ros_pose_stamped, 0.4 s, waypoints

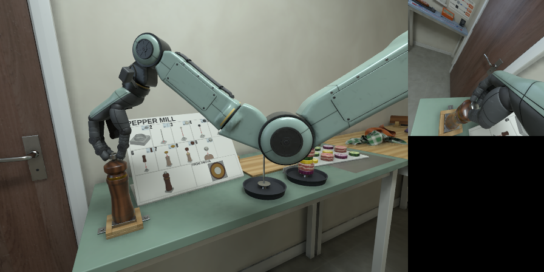R 809 135 203, 0 1 -100, 98 18 0, 16, tips 20 39 148, 30 75 149, 8 74 150, -14 51 68. Base. Camera 404 488 325, 40 -90 -19, -92 -39 -6
pose: {position: {x: 0.8090, y: 0.1351, z: 0.2032}, orientation: {x: -0.641, y: -0.767, z: -0.004, w: 0.005}}
gripper: {position: 0.0162}
thumb: {thumb_x: 0.0196, thumb_y: 0.0391, thumb_z: 0.1484}
index: {index_x: 0.0304, index_y: 0.0748, index_z: 0.1495}
middle: {middle_x: 0.0083, middle_y: 0.0739, middle_z: 0.1502}
ring: {ring_x: -0.0135, ring_y: 0.0514, ring_z: 0.0679}
base: {forward: 0.0000, left: 0.0000, turn_left: 0.000}

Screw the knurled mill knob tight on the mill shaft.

pose: {position: {x: 0.8083, y: 0.1370, z: 0.2058}, orientation: {x: -0.868, y: -0.497, z: 0.001, w: 0.002}}
gripper: {position: 0.0013}
thumb: {thumb_x: 0.0207, thumb_y: 0.0524, thumb_z: 0.1443}
index: {index_x: 0.0294, index_y: 0.0692, index_z: 0.1485}
middle: {middle_x: 0.0076, middle_y: 0.0659, middle_z: 0.1467}
ring: {ring_x: -0.0135, ring_y: 0.0513, ring_z: 0.0683}
